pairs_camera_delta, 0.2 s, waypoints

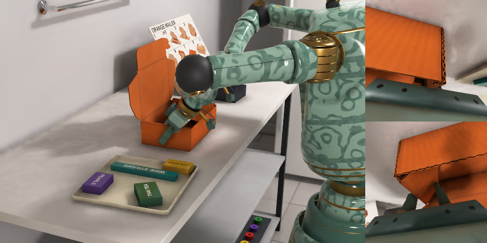R 27 -48 1805, -56 68 47, -37 31 -88, 41. L -56 54 1620, -53 70 48, -37 32 -87, 10. Base. Camera 632, 1 -94 -34

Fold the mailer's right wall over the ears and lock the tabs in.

R: position x=+0 y=+17 z=+7 rotation rx=-0.1 ry=-0.2 rz=-0.3 grip=-6 | L: position x=-1 y=+10 z=+3 rotation rx=+0.6 ry=-0.5 rz=+1.2 grip=-1
